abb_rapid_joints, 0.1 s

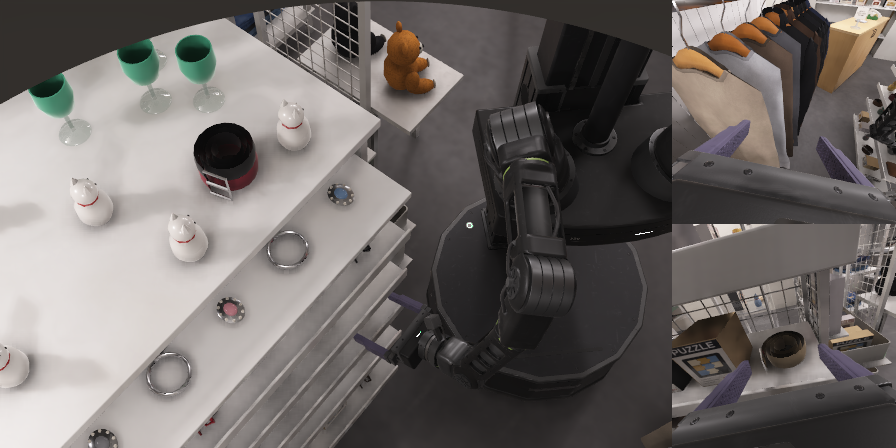R joints 0 76 -33 104 129 -57 172, 227 -478 57, -63 -67 -40, -73 68 0, 110. L joints 14 -37 0 144 31 35 100, 412 210 473, 69 -37 -62, -56 -82 -14, 110. Torso joints 509. Camera 835 -550 1634, -47 0 -88, 8 100 -4
T_ROB_R: MoveAbsJ [0.0,76.4,-32.8,103.6,129.4,-56.5,172.1], vmax, fine, tool0;
T_ROB_R: g_MoveTo 110.0;
T_ROB_L: MoveAbsJ [13.7,-37.1,0.3,143.9,31.0,35.0,100.4], vmax, fine, tool0;
T_ROB_L: g_MoveTo 110.0;
Set_torso [509.0];

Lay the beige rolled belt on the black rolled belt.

T_ROB_R: MoveAbsJ [1.4,79.8,-36.7,103.4,129.2,-51.1,172.2], vmax, fine, tool0;
